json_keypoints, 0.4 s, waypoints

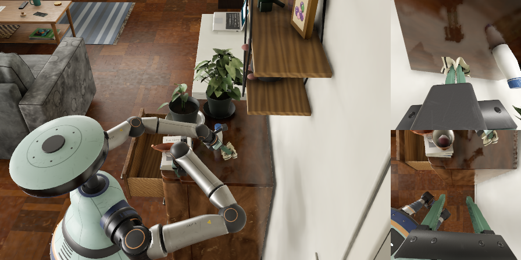R 386 -53 1026, 27 23 -93, 64 -77 0, 53. L 708 37 875, 58 -16 -80, 26 96 -1, 4. Camera -210 -835 2139, 48 58 -67, 75 -66 -3
{"right": {"points": [353.0, -80.0, 1138.5, 362.5, -24.5, 1026.4, 409.4, -80.6, 1026.4]}, "left": {"points": [638.3, 56.3, 970.1, 711.4, 48.1, 874.6, 705.2, 25.0, 874.7]}}

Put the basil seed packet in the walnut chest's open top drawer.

{"right": {"points": [351.7, -80.2, 1138.5, 361.9, -24.5, 1026.6, 408.7, -80.6, 1026.8]}, "left": {"points": [635.2, 83.4, 1045.7, 699.7, 81.2, 944.0, 697.8, 61.3, 945.3]}}
